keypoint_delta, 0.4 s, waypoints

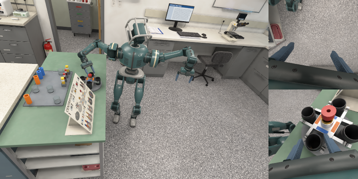R -326 939 1270, 52 72 -46, -66 0 -75, 61. L 536 749 1051, 0 100 0, 100 0 -9, 110. Base. Camera 1034, 9 65 75, 99 -13 0

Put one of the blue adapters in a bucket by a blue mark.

R472472502494499480481499493 L500500500
